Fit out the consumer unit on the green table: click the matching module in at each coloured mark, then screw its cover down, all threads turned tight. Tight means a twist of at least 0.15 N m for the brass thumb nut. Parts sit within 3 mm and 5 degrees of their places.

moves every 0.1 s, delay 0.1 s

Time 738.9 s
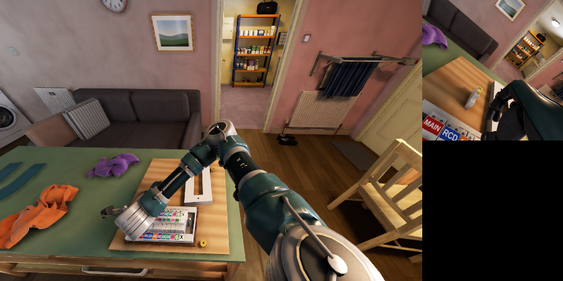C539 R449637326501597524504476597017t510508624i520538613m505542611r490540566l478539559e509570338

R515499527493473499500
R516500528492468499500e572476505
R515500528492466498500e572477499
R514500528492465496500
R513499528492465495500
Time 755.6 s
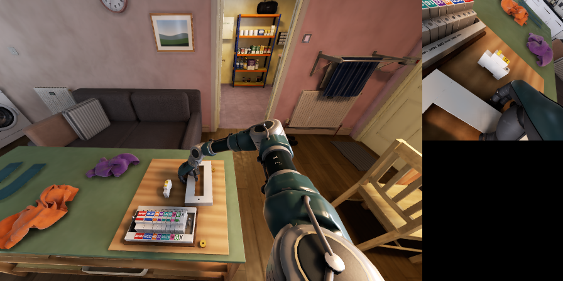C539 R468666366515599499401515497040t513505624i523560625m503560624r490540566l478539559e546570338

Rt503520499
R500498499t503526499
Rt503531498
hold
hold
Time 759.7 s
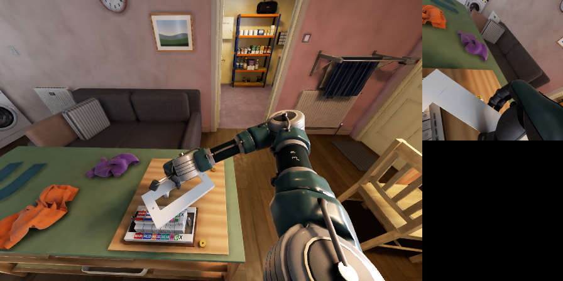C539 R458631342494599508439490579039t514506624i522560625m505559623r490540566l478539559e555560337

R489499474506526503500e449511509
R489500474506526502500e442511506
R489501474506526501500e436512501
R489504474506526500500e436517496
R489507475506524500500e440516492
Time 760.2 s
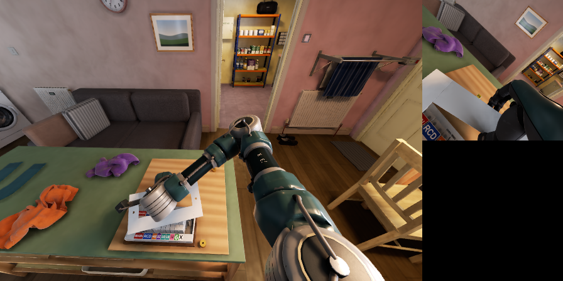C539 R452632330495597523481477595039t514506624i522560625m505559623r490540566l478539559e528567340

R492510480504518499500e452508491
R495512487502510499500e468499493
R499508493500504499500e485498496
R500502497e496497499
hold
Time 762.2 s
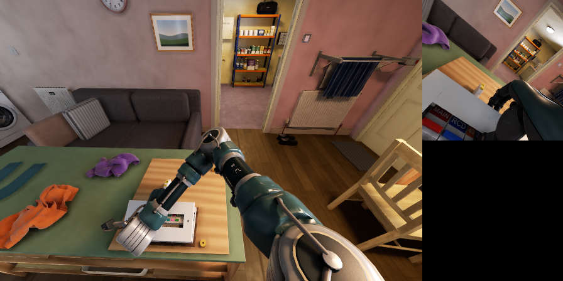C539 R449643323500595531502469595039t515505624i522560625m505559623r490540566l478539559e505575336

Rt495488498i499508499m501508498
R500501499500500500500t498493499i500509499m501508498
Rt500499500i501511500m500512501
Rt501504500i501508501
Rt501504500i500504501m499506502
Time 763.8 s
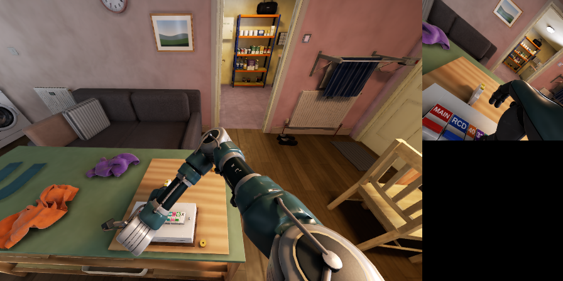C539 R449643323500595530502470595058t511503624i521575625m504576625r490540566l478539559e505575336

R505493504500499500500t504508501i494499501m501471473
R511487511499499500500t504513501m502468450e518484508
R520487522498498500500t503514500i496499500e535480512
R527491530496498500500t501501500i499498500m501496477e548479512
R533495537495497500500t501508499i501491498r500500499l501500499e558480509
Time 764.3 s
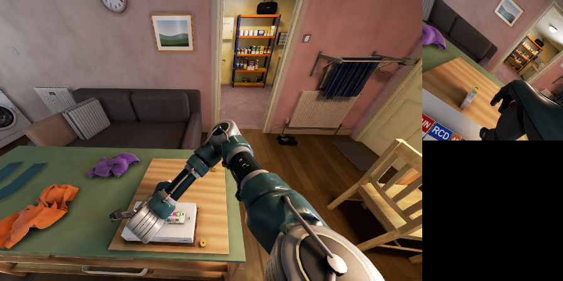C539 R455639330499596528500472596028t515516624i515574626m506544577r490540566l478539559e512571339

R535497540494497500500t500503500i500501500r500501500l501500500e564480505
R536498540494497499500t500505499i500498499m500500499r500501500e566484500
R537498540495497499500t500501500i499505500r500500501e564485495
R537499540495497499500e561489490
R536499541494497500500i500503501e558492486
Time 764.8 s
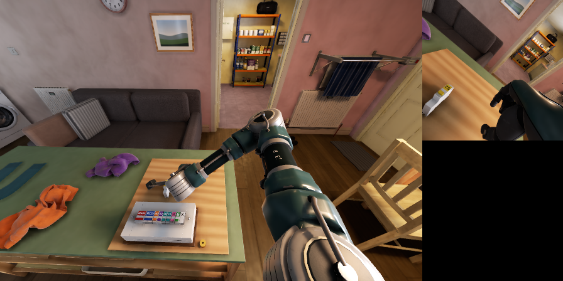C539 R472638350499598519495481598024t515519624i515572625m506544574r490540566l479539559e543561340

R536499541494497500500e553494484
R536499541494497499500e546495482
R536499541495497499500
R536500541494497499500
R536504541494497500500
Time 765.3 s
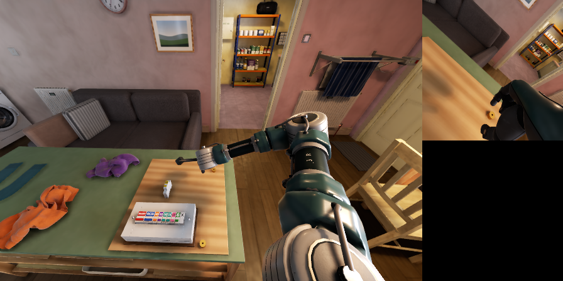C539 R492639373499600506489494599025t515519624i515574626m506544574r490540566l479539559e571559330

R534509539495497500500
R528522531496498499500
R519533522497498499500
R509538510
R502536503
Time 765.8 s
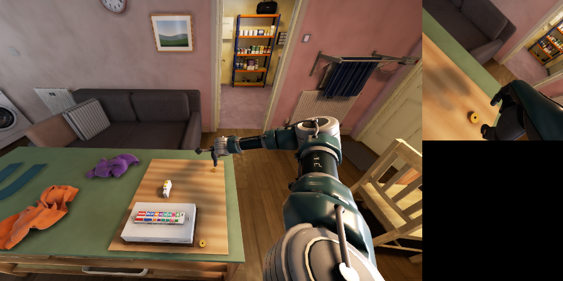C539 R504650387499600499485501599025t515519624i515574626m506544574r490540566l479539559e574561328

R500529499500500500500
R499522499
R500512499
hold
hold
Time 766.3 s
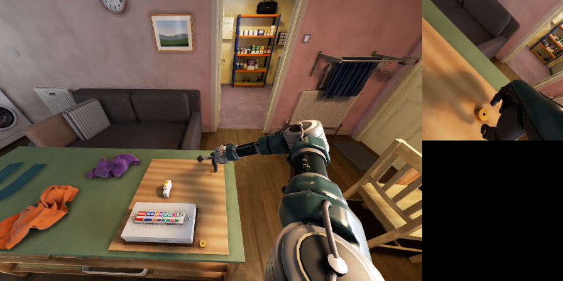C539 R504662388499600498485501599025t515519624i515574626m506544574r490540566l479539559e569566331

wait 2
R498505499500501500500t500503500i500496499
R496511499t500505500i500494499
R496514499499501500500i500495500
R498511499t500504500i500497500
R500506499t500503500i500497500
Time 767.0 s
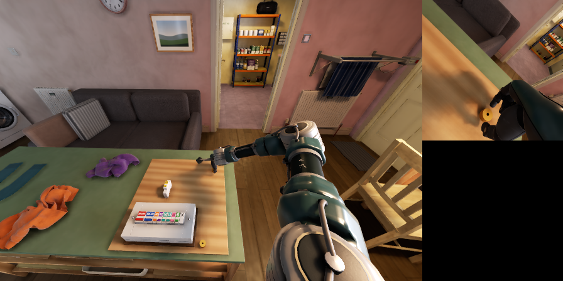C539 R503665388499600498486502599018t515523624i516569625m506544574r490540566l479539559e566567332

R500502498t500503500i500496500
Rt500504500
Rt500504500i500496500
Rt500504500i500496500
Rt500504500i500496500
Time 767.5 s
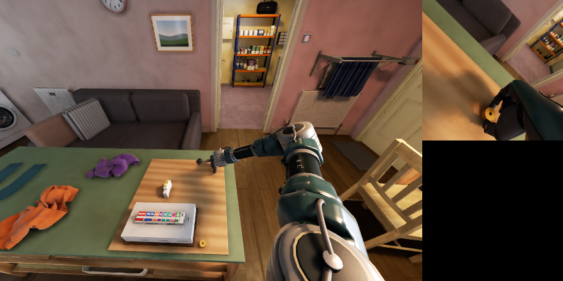C539 R503667388499600497486502599011t515528624i516565625m506544574r490540566l479539559e566568332

R500497498t500505499i500495499r500500499
R500488498t501511496i502489496m500500497r500500497l500500498
R500475499t501516495i502484494
R500461499t501516495m500500497r500500497l501500497
R499452497t501517495i502484495m500500497r500500497e516483493
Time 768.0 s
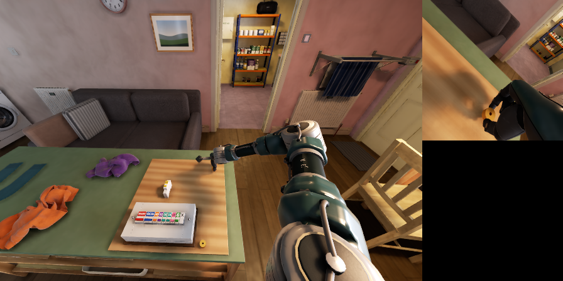C539 R503661388499600498486502599008t515530624i515563625m506544571r490540564l479539558e568566331

R491450491m500500497r500500497l501501497e513484494
R481455483500498500500m500500497r500500497e508488497
R469469472500496500500e497493501
R461483465500495500500m500500497r500500497l500500498e486496507
R455493461500495500500e478497512
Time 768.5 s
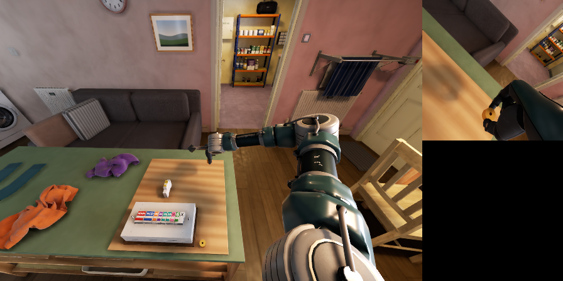C539 R494640380499600498483502598008t515530624i515563625m507544567r491540560l479540554e572559329

R455498460500495500500e472500514
R455499460500495500500m500500497r499501498l500501499e468501514
R456500460500495500500e466501514
R456500460500494500500e463499512
R456500460500494500500m500501499r500501499l500501499
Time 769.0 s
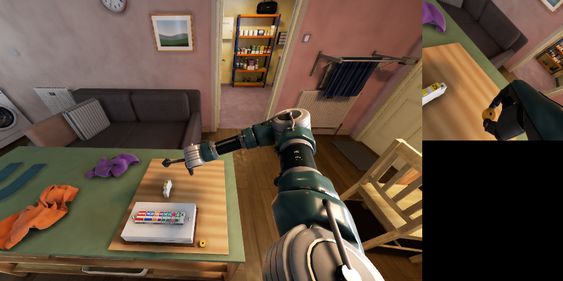C539 R472639360500600498474502597008t515530624i515563625m507544563r490541557l479541552e558559336

R456499460500494500500
R456499460500495500500e455503508
R455499459500495501500r500502499e452502506
R455500459500495500500e451502503
R456500460500494500500e452504500
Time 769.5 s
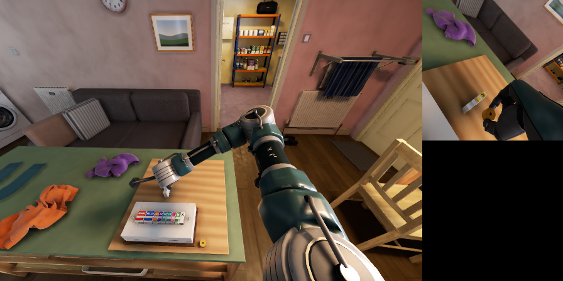C539 R450639341499600498465501594009t515530624i515563625m507545562r490542556l478542551e536559341

R456499461500494500500e452504497
R457500461500495500500e452506494
R458501461500495500500e453508491
R463503465500496500500e457508489
R469505471500496501500e465508489
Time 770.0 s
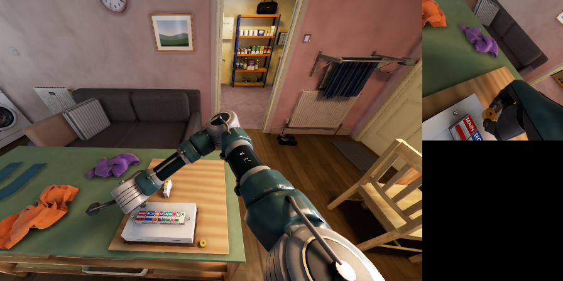C539 R429640321500600498456502590009t515530624i515563625m507545562r490543556l478542551e510562339

R478509479500497501500e475508491
R486511486
R493508493
hold
hold
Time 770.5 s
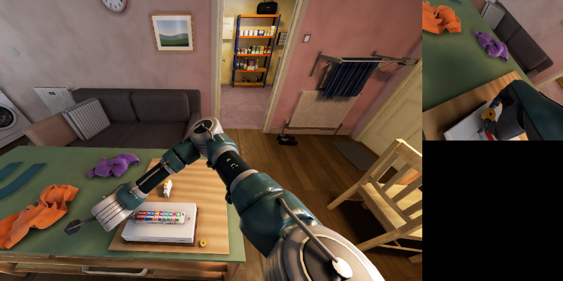C539 R420644314500600498453502588009t515530624i515563625m507545562r490543556l478542551e498566335

hold
R500502498501499499500
R500504497
R500506497
R500506498
R500506499500501500500
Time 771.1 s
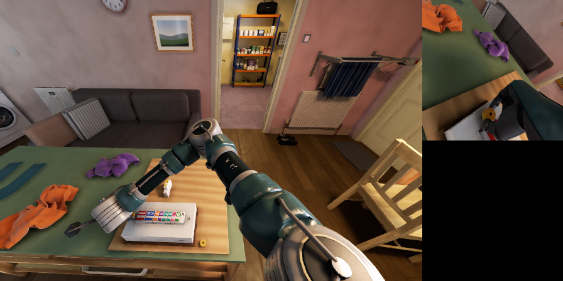C539 R420645313500600499453501588009t515530624i515563625m507545562r490543556l478542551e498567334

R500505499501502500500
R500503499
hold
hold
R500503499500505500500
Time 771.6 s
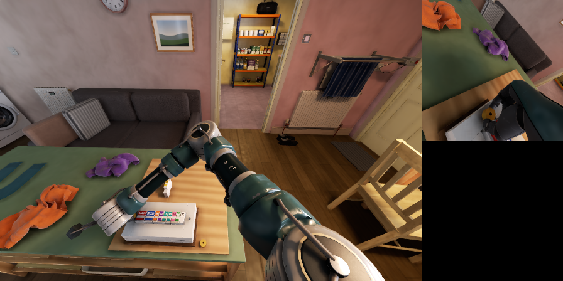C539 R420647314500600499454501589009t515530624i515563625m507545562r490543556l478542551e497568334

R501506499500511500500
R500505499500519500500e486510492
R500502499501525500500e482508490
R501502499501529500500
R501501499500528500500
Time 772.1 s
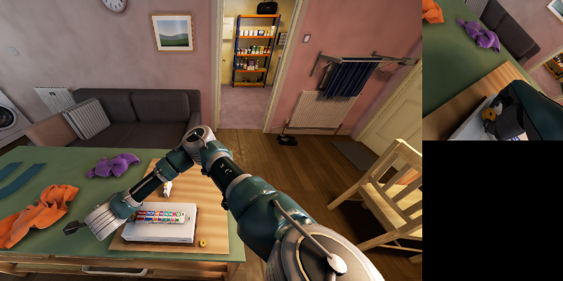C539 R420649314500600500481500598009t515530624i515563625m507545562r490543556l478542551e490573330

R501501499500519499500
hold
hold
hold
Rt501508498i501492498
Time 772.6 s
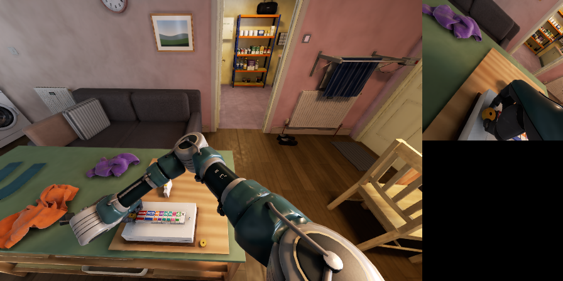C539 R420649314501600499503501600009t515530624i515563625m507545562r490543556l478542551e488575328

R501501499500500500500t499500500i500499500
Rt500499500i500501500
Rt500499500i500502500
Rt500498500i500502500
R500500499t500498500i500502500
Rt500497500i500502500
Rt500498500i500502500m500499503r500499502l500499501
Ri500502500m500499506r500497503l501497503
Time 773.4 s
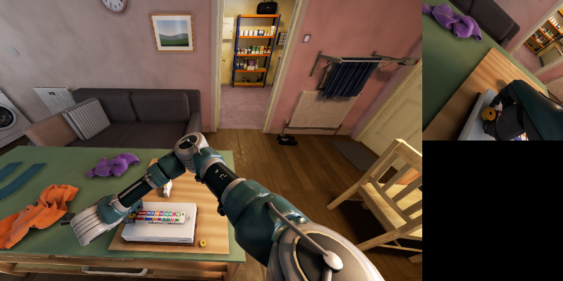C539 R420649314501600499503501600014t515526624i515566625m507545562r490543556l478542551e488575328

Rm500500507r500498506l500498505
Rm500500504r500499504l500499503
Rm500500502l500500502
Rm499500502r500500502l500501503
hold
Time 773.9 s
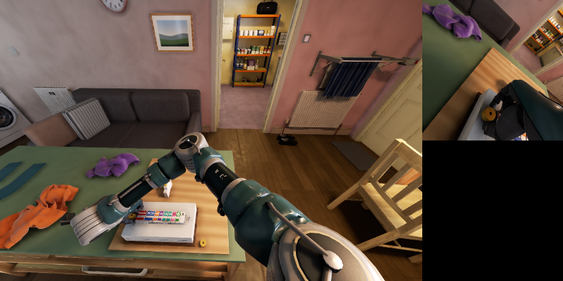C539 R420649314501600499503501600016t515525624i515569625m507544569r490541561l478539555e488575328

R499500501m500500502r500500502
R498501505m500500502r500500502l501500501
R494501508m500500502r500500502
R488500507m500500502r500500502
R486500498m500500502l500499501
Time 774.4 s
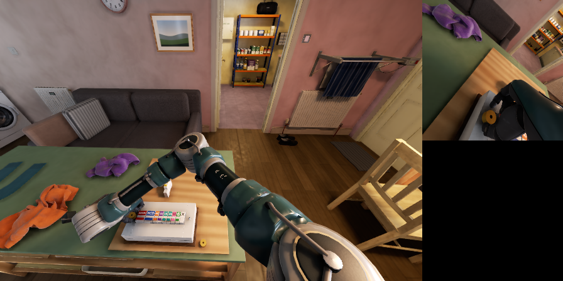C539 R419649316501600499503501600020t514522625i515569626m506544572r490540564l479540558e488575328

R491500482t502506500e486500491
R501500477
R510499486t501501500
R516500497t500499500
R519500499
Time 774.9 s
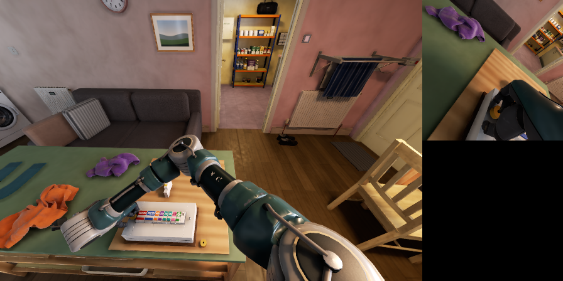C539 R417649311500600499503501600016t515526625i516570626m506544574r490540566l478539559e485575326

R516500502499500500500
R509500513i500494499
R499500517i500495499
R490499510i500499500
R485499502
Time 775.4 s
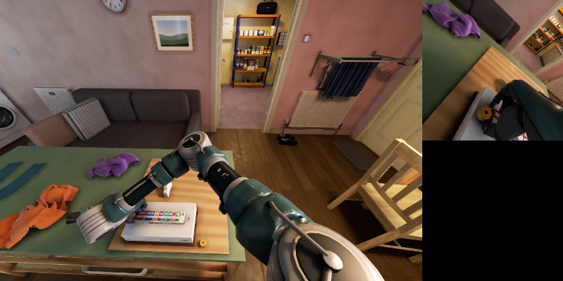C539 R422649315500600499503501600016t515525625i515568625m506544574r490540566l478539559e490575330

R481499502i500501500
R484500496t504505499e487500492
R491500483t503506499e486500491
R501500477
R511499486t500501500
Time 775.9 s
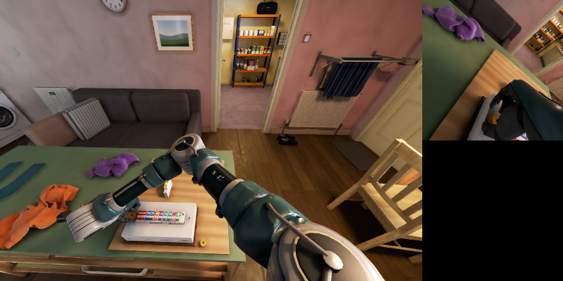C539 R416650314501600498503502600016t515525624i515568625m506544574r490540566l478539559e485575326

R516500497t499499500
R519500499
R516500502
R509500513i499494499
R499500517
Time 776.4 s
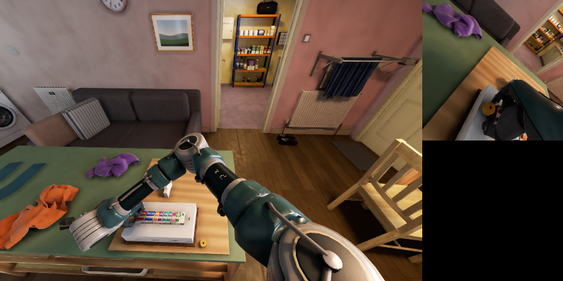C539 R422649311500600499503501600018t515525624i515572626m506544574r490540566l478539559e488575328

R491500511i500499500
R485500502
R481499502t503503500
R483499496t505505500e487500492
R491500483t504506500e486500491
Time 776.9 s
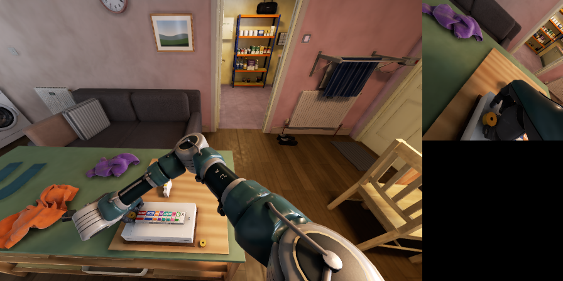C539 R418650316501600498503502600021t512520625i515568625m506544574r490540566l478539559e487576328

R501500477
R511499486t500501500
R516499496t499499500
R519500499i499499500
R516500502i499496499
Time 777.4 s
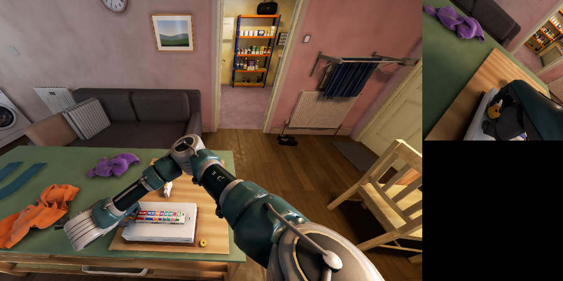C539 R419649311500600499503501600017t516526624i516572626m506544574r490540566l478539559e486576327

R509500513i500494499
R499500517i500495499
R491500511i500499500
R489500499
R494500492e492498496
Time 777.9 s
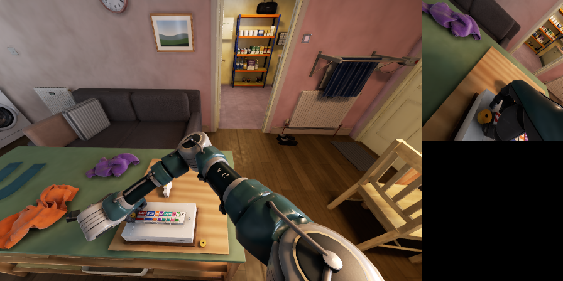C539 R421650316501600498503502600019t513522625i515568625m506544574r490540566l478539559e489575329

R499500491t504504499e496499498
R501500494e498500499
Rt500501500
hold
hold
